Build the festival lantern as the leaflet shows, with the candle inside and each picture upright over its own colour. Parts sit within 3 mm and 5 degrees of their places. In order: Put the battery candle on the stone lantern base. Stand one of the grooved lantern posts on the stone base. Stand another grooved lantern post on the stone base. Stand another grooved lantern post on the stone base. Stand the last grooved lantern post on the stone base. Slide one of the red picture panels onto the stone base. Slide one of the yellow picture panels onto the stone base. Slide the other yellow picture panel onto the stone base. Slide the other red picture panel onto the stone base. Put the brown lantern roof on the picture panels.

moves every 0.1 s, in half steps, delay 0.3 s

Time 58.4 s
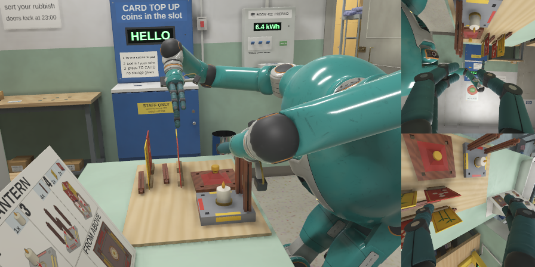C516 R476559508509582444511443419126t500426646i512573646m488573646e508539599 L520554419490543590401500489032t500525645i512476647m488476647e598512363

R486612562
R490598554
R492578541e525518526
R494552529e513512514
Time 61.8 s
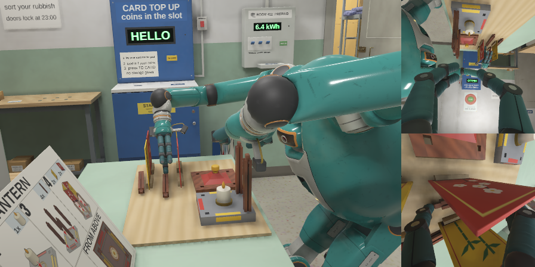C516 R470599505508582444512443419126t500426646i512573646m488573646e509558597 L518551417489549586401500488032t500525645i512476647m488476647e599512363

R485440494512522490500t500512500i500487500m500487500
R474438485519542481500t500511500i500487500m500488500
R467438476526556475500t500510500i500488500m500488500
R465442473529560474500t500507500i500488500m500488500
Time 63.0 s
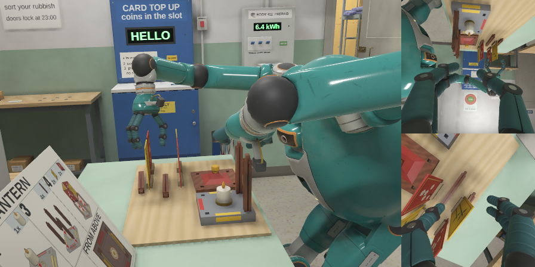C516 R459577492503598479423488437072t500450646i512539646m488539647e496534564 L518551417489549586401500488032t500525645i512476647m488476647e599512363

R544578480516542499500t500511500i500495500m500495500
R551586497508524502500t500512500e499536506
R542572506504512502500t500505500i500499500m500499500e500530518
R529550506502506501500t500503499i500496499m500495499e501522512
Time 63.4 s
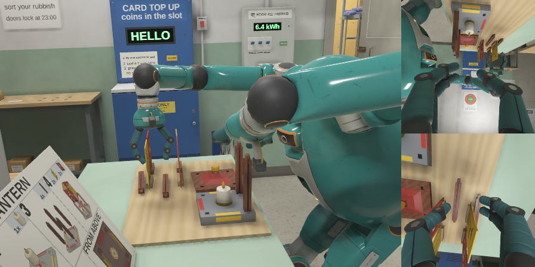C516 R465588483501600497403500477049t500461646i512528647m488528647e495537553 L518551417489549586401500488032t500525645i512476647m488476647e599512363

R515524501t500504500i500499500m500499500
Rt500504500i500498500m500498500
R502502501t500508498i500495499m500495499
Rt500501500i500499500m500499500
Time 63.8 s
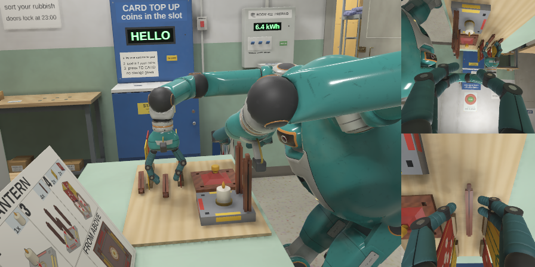C516 R473602484500600500401500486038t500469645i512524646m488524646e495542555 L518551417489549586401499488032t500525645i512476647m488476647e599511363

Rt500500501i500502500m500502500
hold
hold
Re498490499
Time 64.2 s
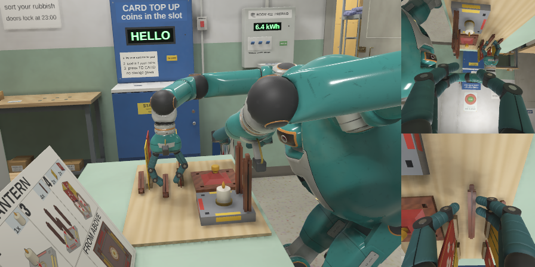C516 R473602484500600500401500486030t500475645i512522646m488522646e495542556 L518551417489549586401500488032t500525645i512476647m488476647e599511363

R498498499e499472497
Re500460496
Re502452496
Re502458496
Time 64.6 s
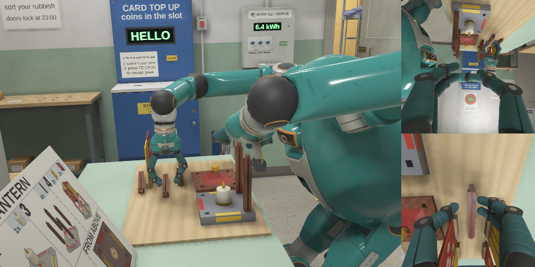C516 R473603484500600500401500486034t500474646i512525646m488525646e495540555 L518551417489549586401500488032t500525645i512476647m488476647e599512363

hold
hold
hold
hold
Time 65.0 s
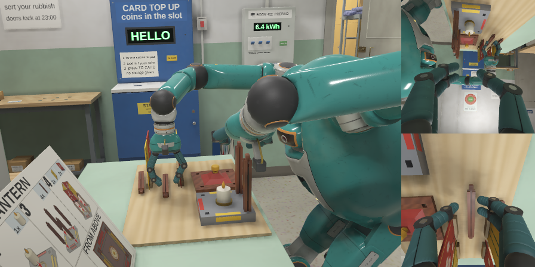C516 R473602484500600500401500486034t500474646i512525646m488525646e495532554 L518551417489549586401500488032t500525645i512476647m488476647e599512363

R493516501501504498500
R487532500499508497500t500505499i500497500m500496500
R489538499t500513499i500489500m500489500
R496532500500502500500t500513499m500489500
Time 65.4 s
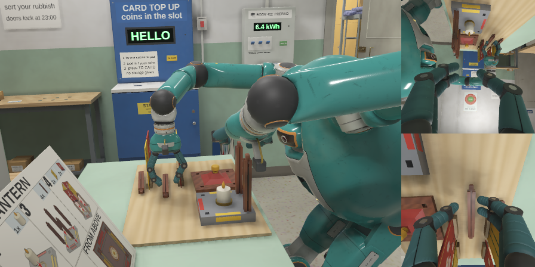C516 R473603484500600500401500487034t500474646i512525646m488525646e495533554 L518551417489549586401499488032t500525645i512476647m488476647e599512363

R500518500t500507500i500489500m500490500
R500506500t500506497i500495498m500495498
Rt500519491i500487494m500486494
Rt500530482i500479489m500478489 L500500500
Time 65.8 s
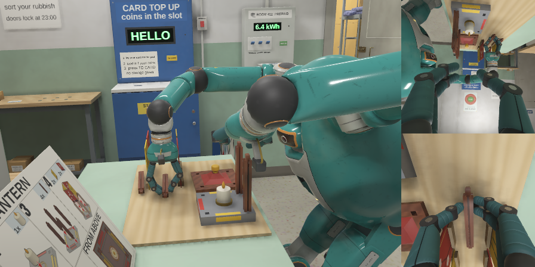C516 R471610484501600499401501489015t500484646i512516647m488516647e495537553 L518551417489549586401500488032t500525645i512476647m488476647e599512363

Rt500530482i500477489m500477489
Rt500531482i500476489m500475488
R500496500
R500476500t500530483e501478498
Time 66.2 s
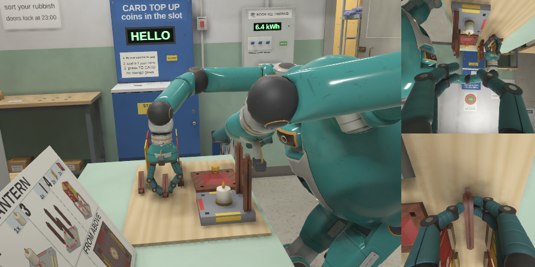C516 R471610484501600499401501489011t500486644i512515646m488515646e495537553 L518551417489549586401500488032t500525645i512476647m488476647e599512363

R500450496497500501500
R497434476485500499500
R496428455468500497500
R496424433450502497500
